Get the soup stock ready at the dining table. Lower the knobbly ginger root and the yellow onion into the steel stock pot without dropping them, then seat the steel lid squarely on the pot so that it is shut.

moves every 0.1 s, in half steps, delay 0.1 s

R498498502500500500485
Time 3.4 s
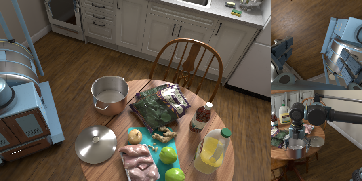C547 R417623495499600500411500454120

R510502492
R529508475500498500500
R551516456500496500500
R567520442500494500500
R575522434498492498500
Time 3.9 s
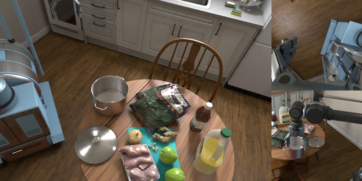C547 R428626487499600501412500452105

R579522431498492498500
R581522431498492498500
R580522429498492498500
R581524431498490498500
R581524431498490498500
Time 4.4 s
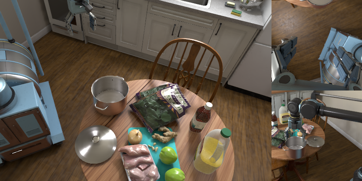C547 R451633466499600501417500444105

R581522431498492498500
R580522429498492498500
R580524429498490498500
R581524431500490498500
R581522431500490498500
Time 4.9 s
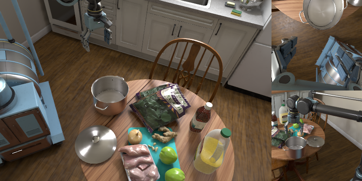C547 R471639448500600501422500438105

R580522429498490498500
R581522431498490500500
R581524431498490500500
R581524431498490498500
R581522431498490498500
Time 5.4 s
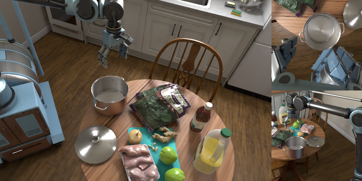C547 R493646429499600501428500431105

R581522431498490498500
R581524431500490498500
R579522431500492498500
R580522429498492498500
R581522431498490498500
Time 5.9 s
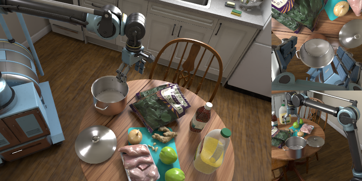C547 R517652408499600500435500424105

R581524431498490498500
R579524433500492498500
R579526431500492498500
R578534435498492498500
R576542438498492498500
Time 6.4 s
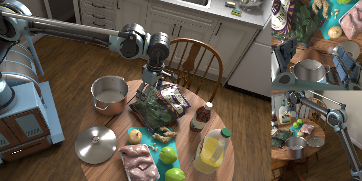C547 R536659391500600500441500419105

R576552444500494498500
R571562449500496498500
R565574461498496498500
R560582468
R554588474
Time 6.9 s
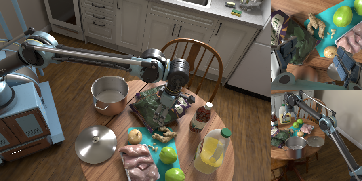C547 R555678378500600500445500417105

R545590480499500496500
R534578488499500494500
R523558495499500494500
R512532499
R502512502
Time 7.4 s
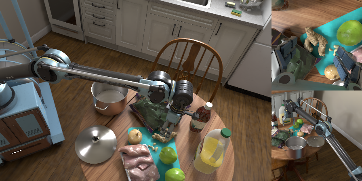C547 R563696374503600499445501417105

hold
R498496502
hold
R498508502500502500500
R499526504500504502500
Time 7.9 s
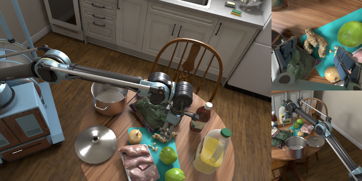C547 R563697375503600499444501417105

R499546506500504502500
R499560506501504504500
R499558504501504504500
R500546502
R500532500
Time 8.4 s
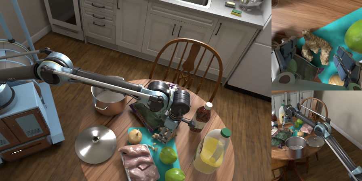C547 R563711375501600500441500419105

R498526500
R498518500
hold
hold
hold
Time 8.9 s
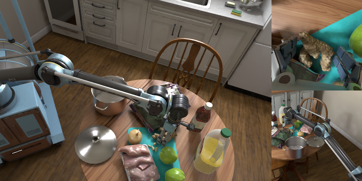C547 R563716375501600500441500419105

hold
hold
R498496502
hold
hold
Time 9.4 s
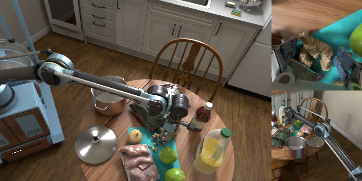C547 R563715375501600500441500419105

R500496502500500500460
R498496502500500500460
R498498502500500500460
R500498502500500500460
R500500502500500500490
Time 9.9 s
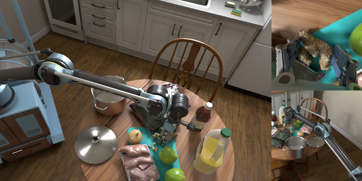C547 R563715375500600500441500419089

R498500502500500500490
R498500502500500500490
hold
hold
hold
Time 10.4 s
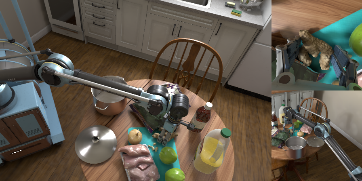C547 R563715375500600500441500419089

hold
R498478500
R498454500
R498426502499500496500
R498408502
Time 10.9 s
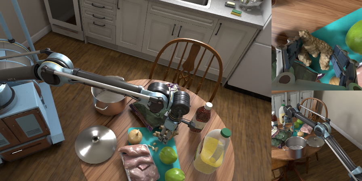C547 R564707375501600500441500419089

R491394504499502496500
R481396506499504496500
R468396511500508500500
R458404516501512504500
R448426526501512504500
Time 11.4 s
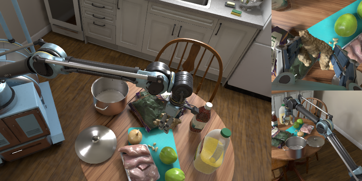C547 R556678378501600500436501423089

R440446536500512502500
R432462546500514502500
R425472558500516502500
R418484566500518500500
R417490568500518500500
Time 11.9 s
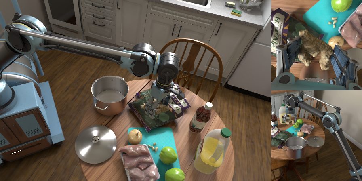C547 R539672390501600499427500432089

R417494568500518502500
R418496572500518502500
R417498570502518502500
R417496570502518502500
R419496567500518502500
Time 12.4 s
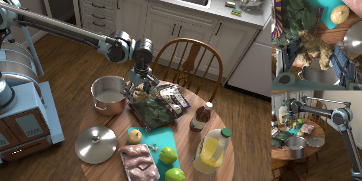C547 R516671408501600500416501446089

R419496569500518502500
R417498570502516502500
R417498570502516500500
R419500567500516500500
R423504567500514502500
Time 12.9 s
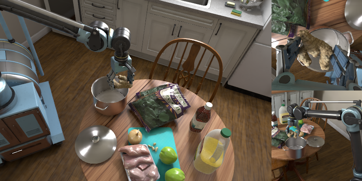C547 R494672425501600499409501460089

R437510555500512502500
R457518538500508502500
R478518521502504502500
hold
hold
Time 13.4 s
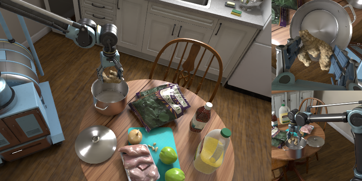C547 R484676434500600500406500466089

R500496502
hold
hold
hold
R498498502
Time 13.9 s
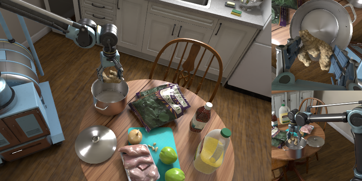C547 R484675434500600500406500466089

hold
hold
R500498502
hold
R500500502
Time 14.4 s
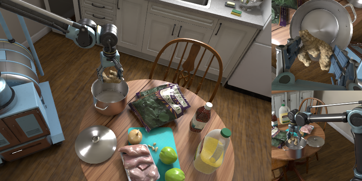C547 R484676434500600500406500466089

R500518500
R502542498
R502566498
R502582500498500500500
R500590500
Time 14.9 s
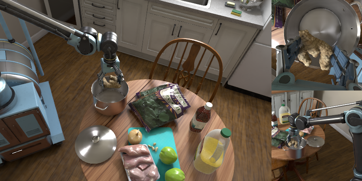C547 R485689433500600500406500466089

R500590502
R498580502
R500566502
R500546500
R498532500
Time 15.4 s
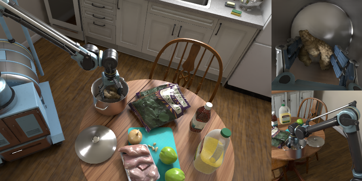C547 R485710433500600499406500465089

R498524502
R500520502
R500510502
hold
hold
R498502502500500500511
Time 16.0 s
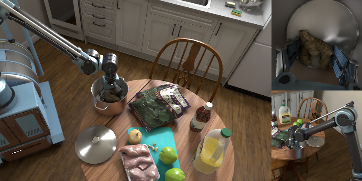C547 R485714433500600499406500466089

hold
hold
hold
hold
hold
R500474500
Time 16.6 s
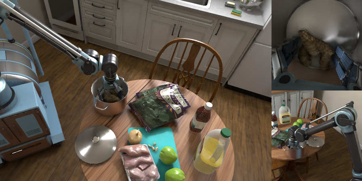C547 R484715433500600500406500466100

R500446500
R498420502
R498404502
R498394502500502498500
R502392498
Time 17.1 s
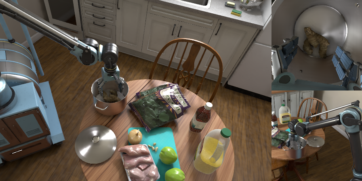C547 R485694433500600500406500466100

R513402477500508500500
R528418451500512500500
R541444429500516500500
R548468413500516500500
R555488406500518498500
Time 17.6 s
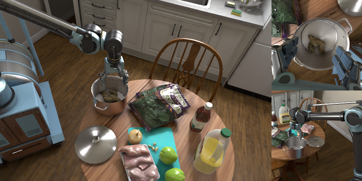C547 R493675419500600500403500476100

R555494406500518498500
R555498406498518498500
R555498406498518498500
R553500406498520500500
R553502406498520500500
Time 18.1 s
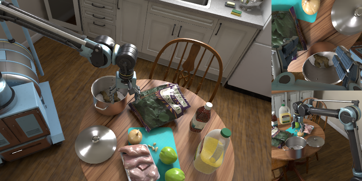C547 R508675393500600500400500493100

R553510406500518498500
R552520410500516498500
R544542422498516498500
R534560441498514498500
R519560467498510498500
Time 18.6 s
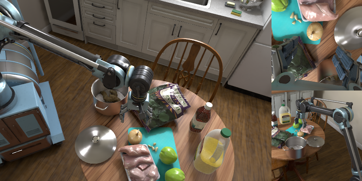C547 R520683372500600500400500509100

R509548486498508498500
R502524500
R500508500
R498498502500500500500
hold
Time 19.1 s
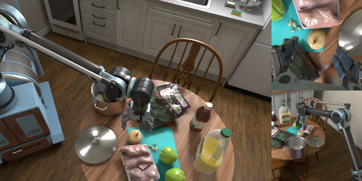C547 R521690370500600499401500512100

R498500502500498500489
R500516502500496500500
R500536502500494500500
R500558502502494500500
R500566502502494502500
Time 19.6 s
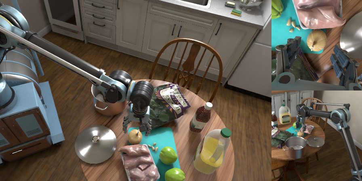C547 R522700370500600500400500508089

R500560502
R498546502
R498534502
R498524502
R500512502
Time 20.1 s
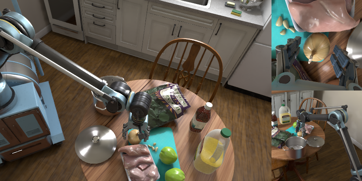C547 R521711370500600501400500507089

hold
hold
hold
R498498502500500500460
R498498502500500498460
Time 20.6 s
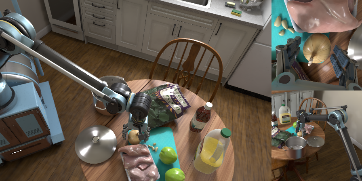C547 R522711370500600501400500507089

R500498500500500498460
R500496500500500500460
R500498500498500500490
R498498502498500500490
R498498502500500500490
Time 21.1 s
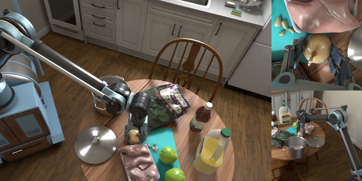C547 R522711370500600500400500507069

hold
hold
hold
hold
R500478502
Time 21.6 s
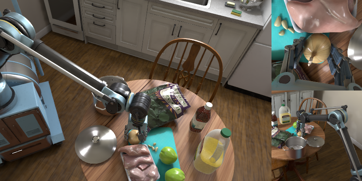C547 R521711370500600500400500507069

R500454502
R498428502
R498408502
R498396502
R497394503
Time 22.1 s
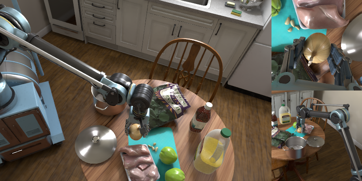C547 R522692370500600500400500507069

R490396512
R481400525
R465416545
R450436560
R441460575
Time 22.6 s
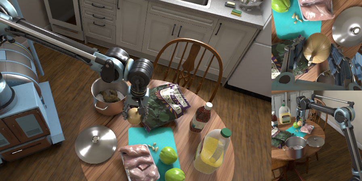C547 R515669378500600500400500507069

R436480582
R435492582500502502500
R433494583
R433496583
R433498583500500500500
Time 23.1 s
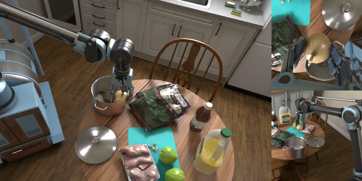C547 R497667400500600500400500508069

R436502582
R441506575
R457514555
R475520534
R489514515
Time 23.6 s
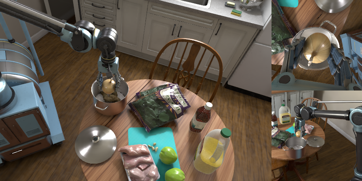C547 R484671416500600500400500508069

hold
hold
R500496502
R498500502
R499518504
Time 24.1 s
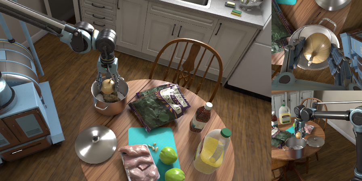C547 R483671416500600500400500508069

R501542504
R503566503
R501580504
R499588504
R498590502
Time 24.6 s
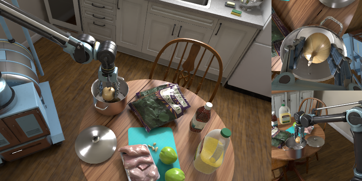C547 R484690417500600500400500508069

R500582500
R500566500
R500546502
R498530502
R498522502
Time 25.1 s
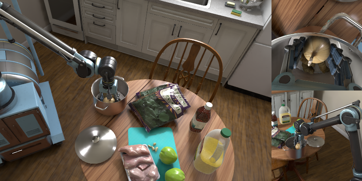C547 R484708417500600500400500508069

R498520502
hold
R500500500
hold
hold
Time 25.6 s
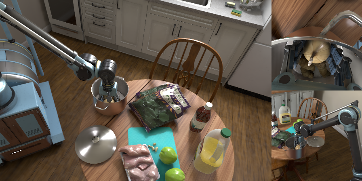C547 R484710417500600500400500508069

R500500502500500500510
hold
hold
hold
hold
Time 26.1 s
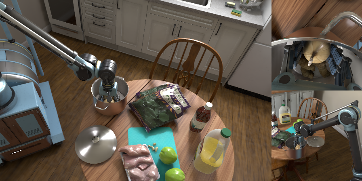C547 R484711417500600500400500508080

R498498502
hold
hold
hold
R498476502
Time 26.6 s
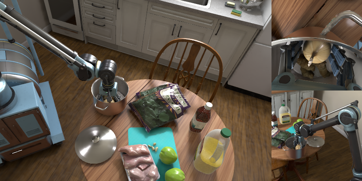C547 R484710417500600500400500508079

R498450502
R498426502
R500412500
R500402500
R497398495
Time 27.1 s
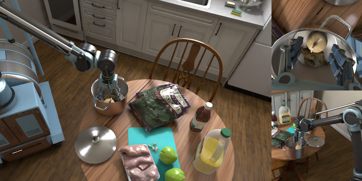C547 R484691417500600500400500508079

R492406473
R488422447
R485448423
R482470410
R480486400
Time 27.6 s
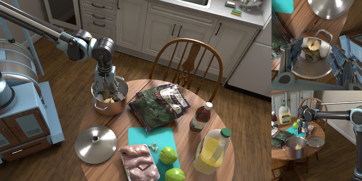C547 R481674401500600501400500508079

R479494398
R479500398
R480504400
R480516402
R481530408
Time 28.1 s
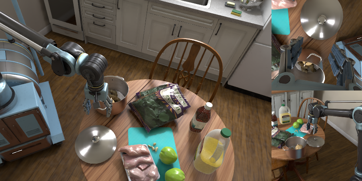C547 R476675374500600501400500508079

R486550427
R490564447
R493562471
R496546491
R500522500
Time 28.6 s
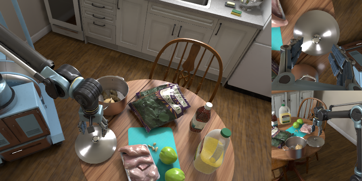C547 R473689362500600501400500508079

hold
R498498502
hold
R498502502498500500478
R500520500
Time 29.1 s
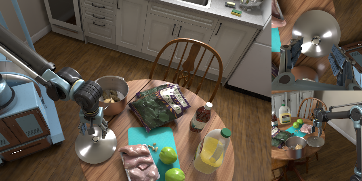C547 R473691362500600500400500508075

R502542500
R502554500
R500556502
R500546502
R500532502
